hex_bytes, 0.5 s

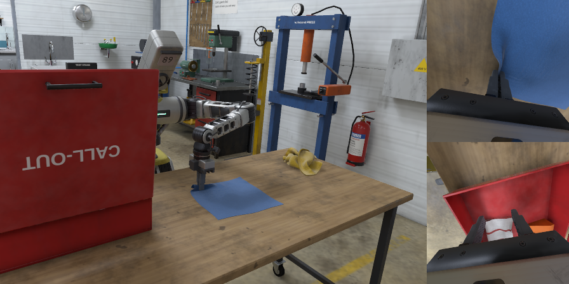R -374 407 1138, 9 98 -19, 57 -21 -80, 57. L -21 555 1252, 0 100 0, 57 -1 -82, 3. Base. Camera 573, 1 28 96, 100 -5 0

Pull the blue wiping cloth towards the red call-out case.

8008008008008008007B157D5987FD800800800FFF800800800
